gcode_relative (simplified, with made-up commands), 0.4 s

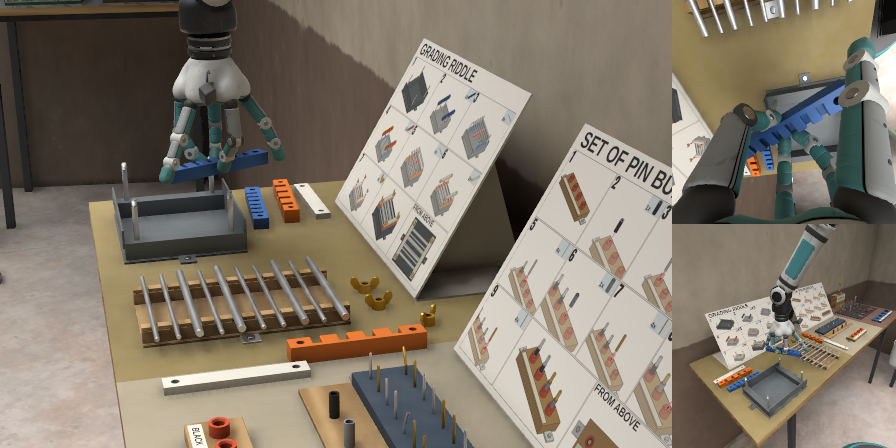R 568 118 139, 0 0 -100, -31 95 0, 21, tips 0 -19 146, 100 -32 140, 10 15 145, -10 15 146, -90 -29 145. Base. Camera 173 -1369 578, 34 88 -33, 93 -37 -1

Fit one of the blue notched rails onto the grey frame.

G91 G1 X-39.6 Y9.4 Z-11.8 A-0.1 B0.0 C-20.9 S6.0
